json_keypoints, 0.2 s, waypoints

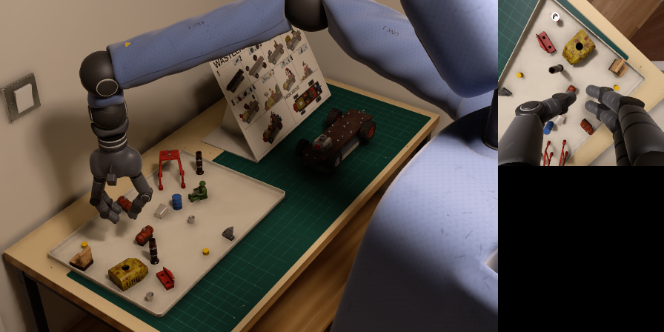R 847 110 120, -2 0 -100, 64 77 -1, 15, tips 0 -20 177, 15 18 178, -15 18 178. Base. Camera -299 648 1151, 63 -50 -59, -62 -78 -1
{"arm": {"points": [849.2, 109.5, 240.1, 835.5, 96.1, 120.3, 858.0, 123.3, 119.9], "thumb": [0.0, -19.8, 176.8], "index": [15.2, 17.7, 177.7], "middle": [-15.2, 18.1, 177.8]}, "base": [0.0, 0.0, 0.000]}

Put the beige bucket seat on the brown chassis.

{"arm": {"points": [851.2, 165.3, 228.8, 835.4, 155.4, 108.9, 865.0, 174.2, 108.6], "thumb": [0.0, -19.1, 176.2], "index": [15.2, 17.4, 178.1], "middle": [-15.2, 18.4, 177.9]}}
